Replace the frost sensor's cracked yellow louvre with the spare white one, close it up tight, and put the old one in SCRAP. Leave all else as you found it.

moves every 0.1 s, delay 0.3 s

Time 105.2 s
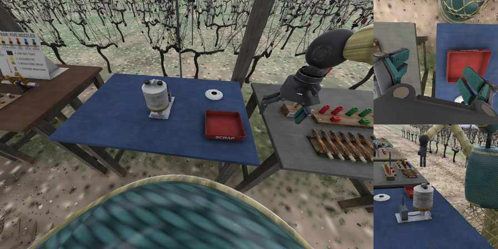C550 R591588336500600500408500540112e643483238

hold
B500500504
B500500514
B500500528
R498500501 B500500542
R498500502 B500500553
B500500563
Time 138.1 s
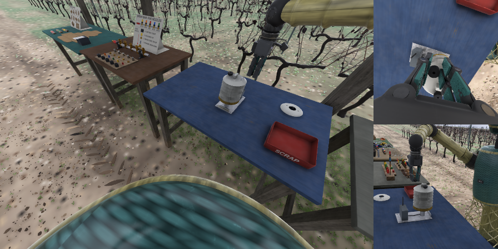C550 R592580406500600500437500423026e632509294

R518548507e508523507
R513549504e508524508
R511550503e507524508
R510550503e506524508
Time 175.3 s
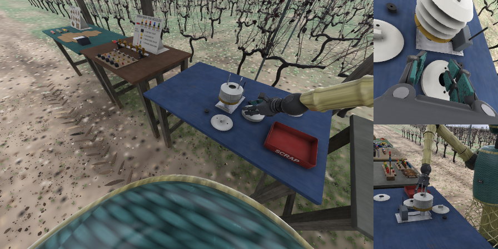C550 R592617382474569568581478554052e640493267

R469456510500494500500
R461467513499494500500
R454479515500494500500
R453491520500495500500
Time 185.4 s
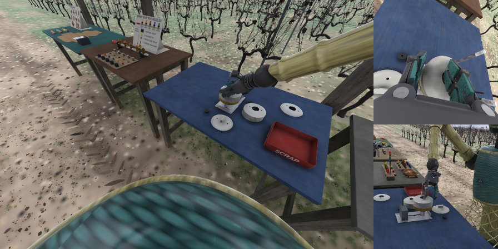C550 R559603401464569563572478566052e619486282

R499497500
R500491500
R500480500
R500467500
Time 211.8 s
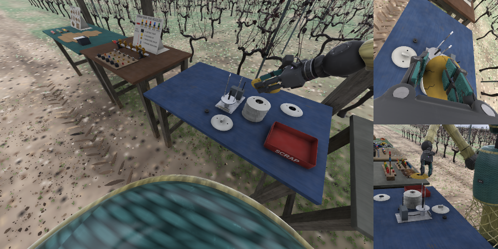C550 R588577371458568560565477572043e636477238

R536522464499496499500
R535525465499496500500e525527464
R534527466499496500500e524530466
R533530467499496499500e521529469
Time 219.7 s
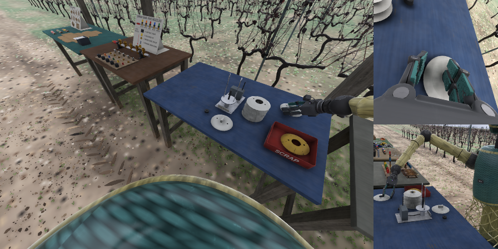C550 R660632393476569568583478552044e667525255

R499496500
R498486500
R492473501
R483462502500499500500
R474457502500498499500e485469496
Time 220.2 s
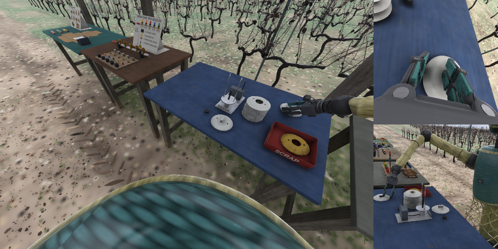C550 R660632393476569568583478552043e666524255

R470456502500497499500e482468496
R467458502500497500500e480468498
R465460503e479469499
R461461504500498500500
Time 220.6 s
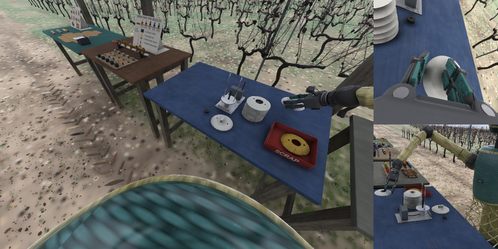C550 R654617394475569568582477553043e662514253

R460463504500497500500
R458467503500497500500
R456470504500497500500
R454473504500497500500
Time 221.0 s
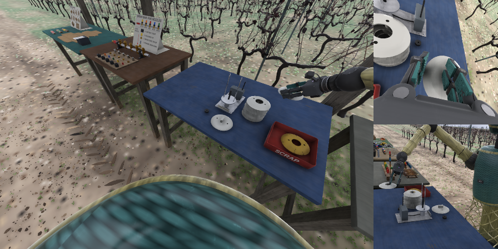C550 R639600395473569567580477555043e652500252

R452475504500497500500
R451479503500497500500
R450481504500497500500e477483507
R449485504
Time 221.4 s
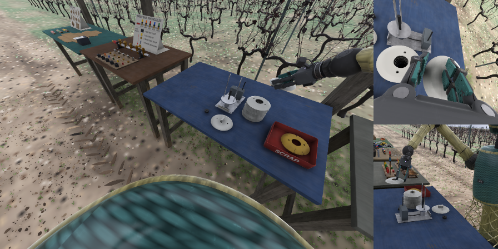C550 R620586397470569566578477559043e642488254

R449487504500498501500
R447490504500497501500
R447494504500497500500
R447496505500497500500
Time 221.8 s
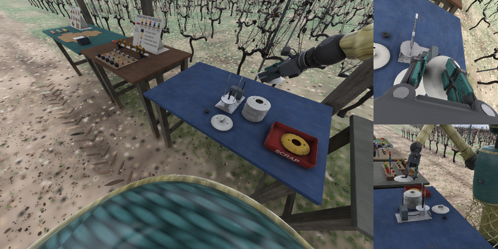C550 R599578398468569565576477561043e630479257

R447498504
R453499503500498500500
R465500502
R477500502
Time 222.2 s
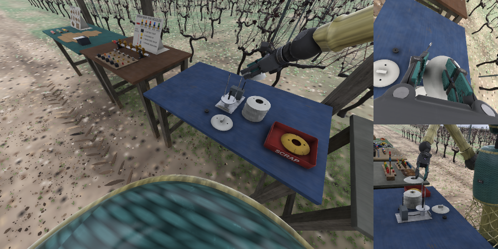C550 R577575400466569563573477564043e618474263

R488500501501499501500
R494499500
hold
R499499500
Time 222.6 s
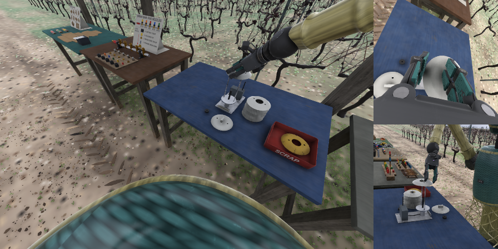C550 R561575401465569563572477566043e609471268

hold
hold
R500500500
hold
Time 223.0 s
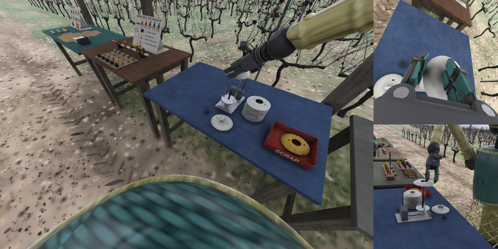C550 R559575402464569563572478566043e609471268

hold
R500502499
R500506499
R500511500
R500516500
R500527500
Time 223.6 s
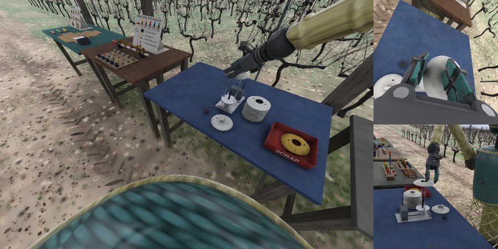C550 R559575401464569563572478566043e609471269

R500537500
R499543501
R500545500
R500545499
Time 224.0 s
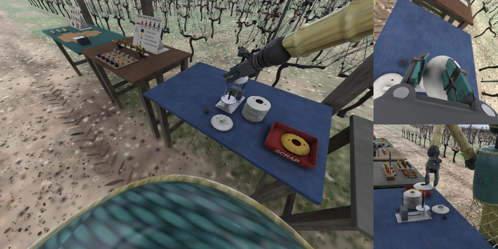C550 R559583401464569563572477566043e612474272

R500545500
R500539500
R500530499
R500519499
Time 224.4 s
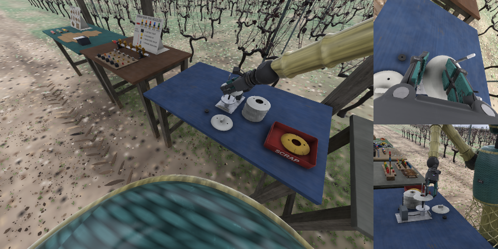C550 R559602401464569563572477566043e619485282

R500511500
hold
hold
hold
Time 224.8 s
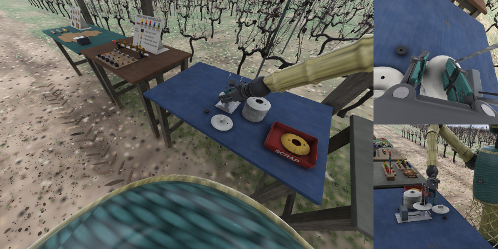C550 R559616401464568563572477566043e624495288

hold
hold
R500501500499500500510
R500501500499500500507
hold
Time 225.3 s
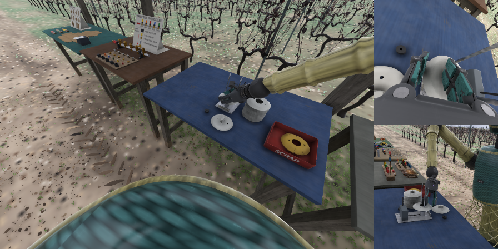C550 R559616401464568563572477566043e624495289

hold
R498494498
R495485495
R489480490
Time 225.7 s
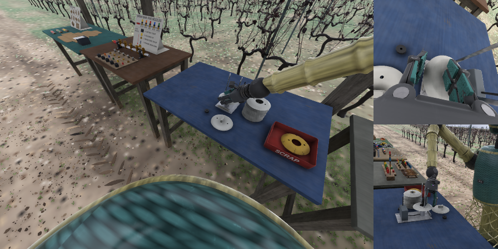C550 R559617401464569563572478566050e623495289

R484482485
R489481484500501500503
R503473489500502500500
R517462492500503500500
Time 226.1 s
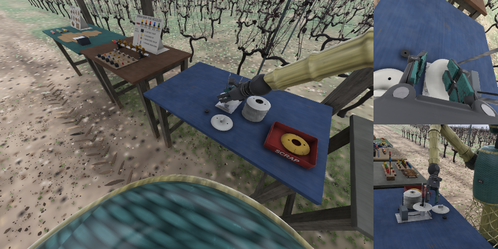C550 R556611398464569563572478566050e621491286

R524455493500504500500
R528458492500504500500
R532468491500504499500
R540484490500504499500
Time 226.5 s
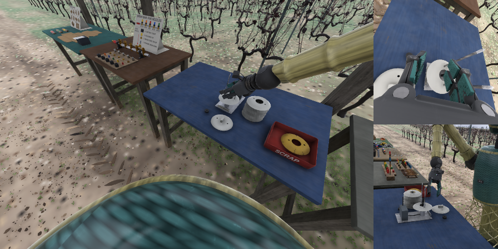C550 R559598393466569564574478563053e617481277

R548501488500505500500
R550515487499505500500
R548526487499505500500
R537529490500504500500
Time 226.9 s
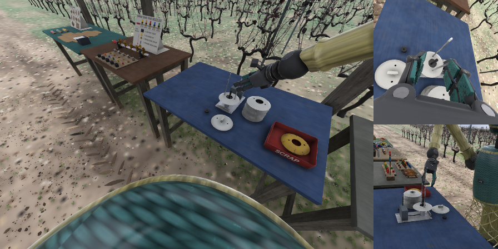C550 R575586389470569566578477559053e618473262

R524529493
R513522497500501499500
R504515499
R499507500
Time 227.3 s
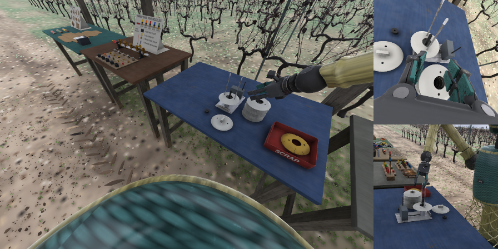C550 R593597384474569568581478554053e630479257

hold
hold
hold
hold
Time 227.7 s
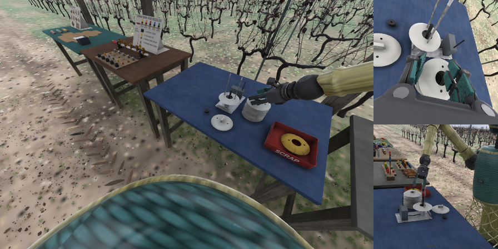C550 R595603384475569568581477553053e635484258

hold
hold
R496506498
R493511496
R495513498
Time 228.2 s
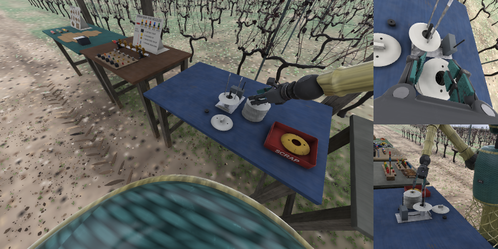C550 R595603384475569568582477553053e635484258

R499511500
R500508500
R500505500
R500502500
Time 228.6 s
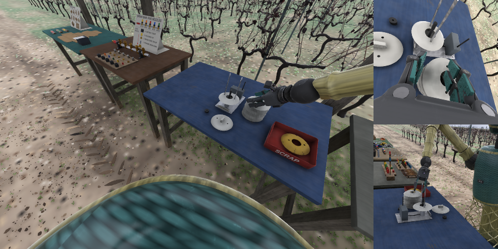C550 R593607383475569568582477553053e636486260

hold
R500500501500500500484
hold
hold
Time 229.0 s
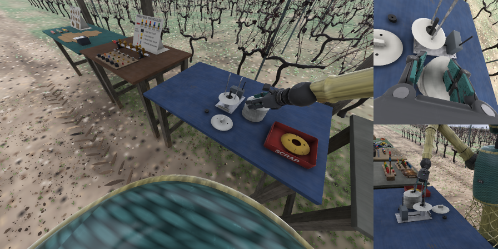C550 R593609383475569568582477553053e638488261

hold
R500498499
R500490499
R499480500
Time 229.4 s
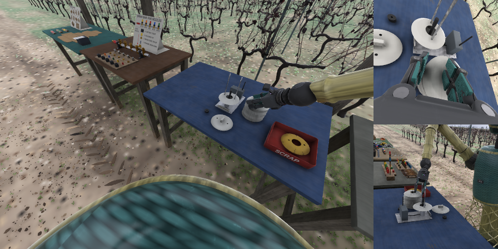C550 R593609383475569568582477553043e638488261

R499467500500499500500
R499457500500498500500
R500451500500497500500
R499450500500496500500
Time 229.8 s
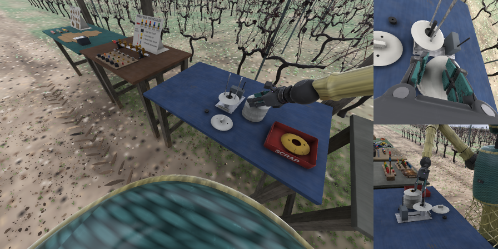C550 R593605383475569568582477553043e636485259

R496451502500496500500
R490455505500497500500
R478468512500497500500e479487501
R467481519500496500500e481493515
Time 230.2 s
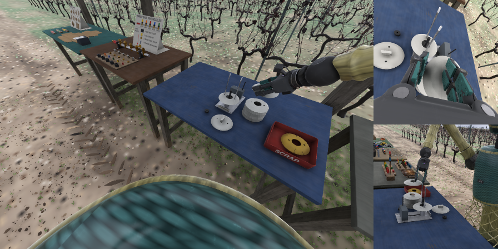C550 R593585383472569567579478557043e628474250

R460493523500496500500e481497524
R456498524500496500500e481500528
R455500523501497500500
R458500523501497500500
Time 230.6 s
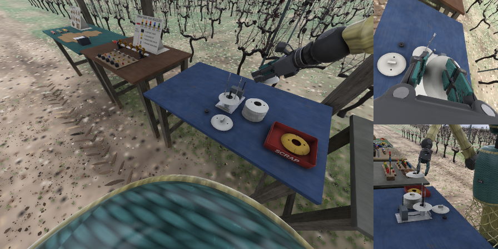C550 R585571387468569565576478561043e618468250

R467500518
R477500513500498500500
R486499506
R493499503
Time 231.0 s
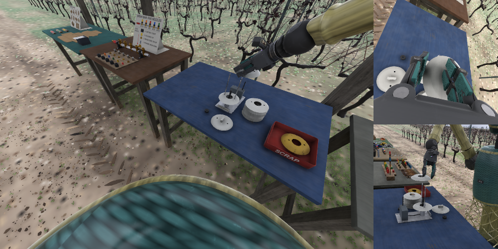C550 R566570398465569563573478565043e608467262

R497500502
hold
hold
hold
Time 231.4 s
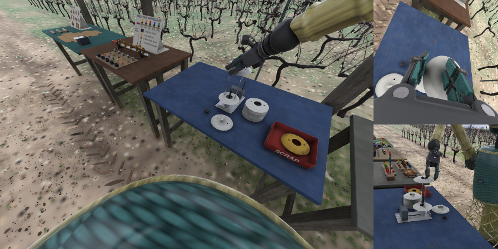C550 R559570401464569563572478566043e604467266

hold
R500508499
R500517500
R500519500
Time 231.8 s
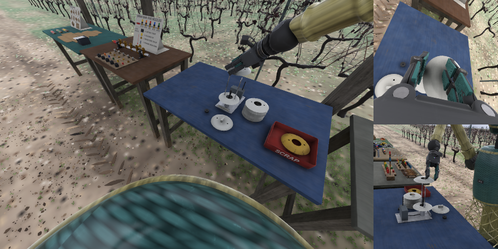C550 R559570402464569563572478566043e604468267

R500517500
R499520499
R499526500
R500536501
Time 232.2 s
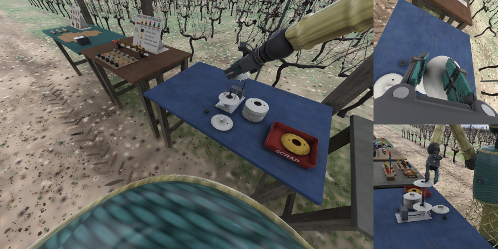C550 R559577402464569563572478566043e606470269

R501543500
R501545499
R500544499
R500539499
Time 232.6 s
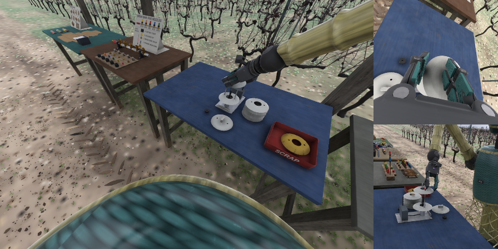C550 R559590402464569563572478566043e611476275

R500531499
R500520499
R500511500
R499504500500500500500
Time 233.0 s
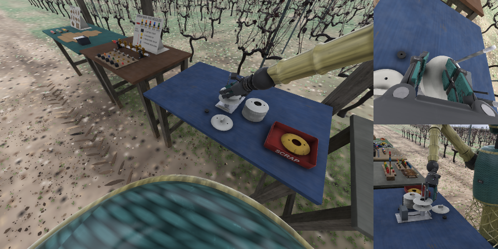C550 R559608401464569563572478566043e619487284

hold
hold
hold
hold
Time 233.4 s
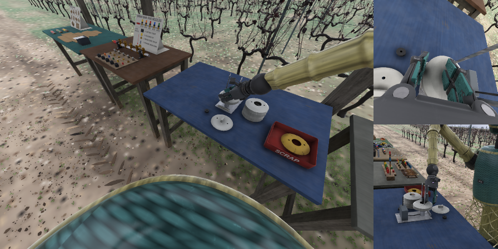C550 R559612402464569563572477566043e622492287

R500500500500500500510
R500500500500500500507
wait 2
R498495498
R495485496
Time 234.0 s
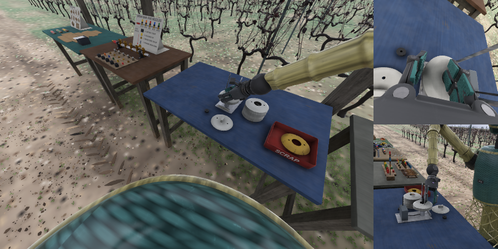C550 R559612401464569563572477566052e622492287

R490481491
R483484484
R490490482500499500503
R509493487500498500500
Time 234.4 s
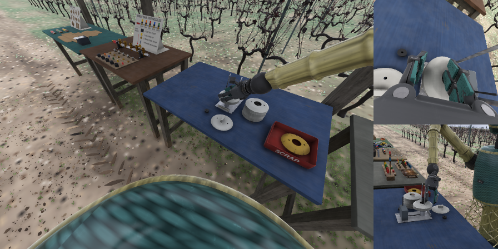C550 R558610401464569563572477566050e620490285

R529495488500496501500
R544495485500495501500
R552495483500494500500
R553496482500494500500e539512465
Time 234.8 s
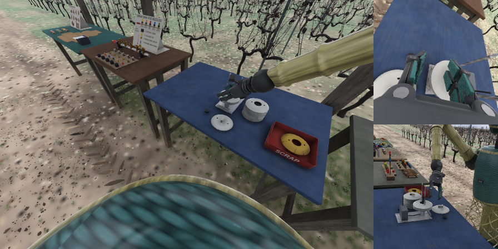C550 R556604394463569563571477567053e620485280

R553499483499494500500e537515466
R553500483499494500500e534516467
R544504486500495499500e527515473
R529508490500497499500e519514485
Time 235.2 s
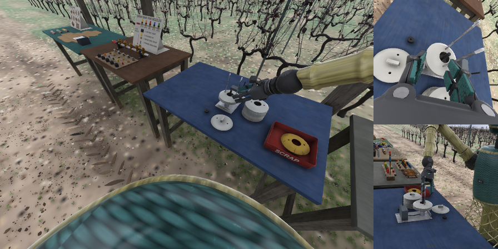C550 R576602387458568560565477572053e637489266

R515511495
R505510499
R501506500
R499502500
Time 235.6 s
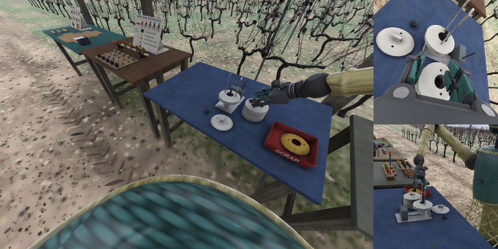C550 R595604381454569556560477577053e649496254

R499500500
hold
hold
hold
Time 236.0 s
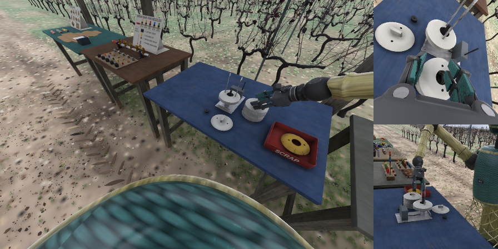C550 R597607381454569556560477577053e651498254

R498505497500496500500
R497511495500493500500
R499514496500495500500
R500512499500498500500
R499508500
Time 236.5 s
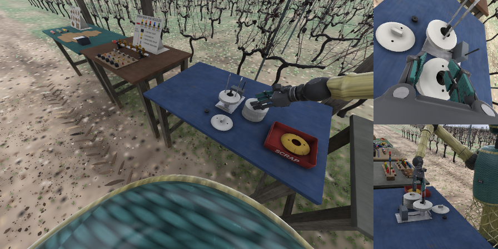C550 R596608380453569555558477578053e652499255

R499505500
R500503500
hold
R500500500500500500484
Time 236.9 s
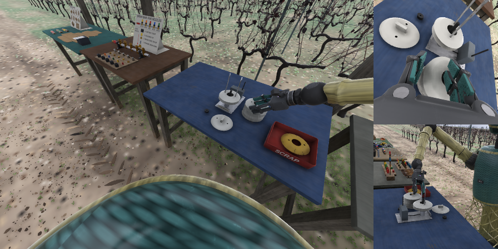C550 R596613379450569553554477581053e654504256

hold
hold
hold
R499498500
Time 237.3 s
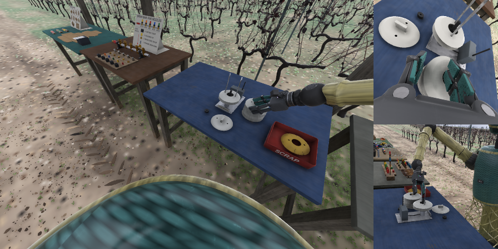C550 R596614379450569553554477581053e654504256

R499490500
R500479500
R500466500500501500500
R499455501500503500500
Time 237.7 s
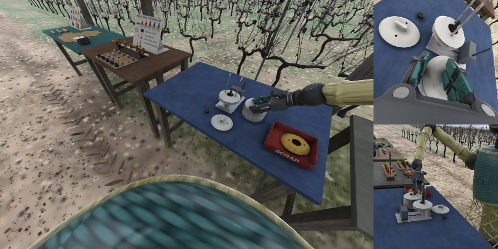C550 R596614379450569553554477581043e654504256

R498449501500504500500
R496448502500505500500
R491450505500505500500e473468487
R483453510500505500500e469469494
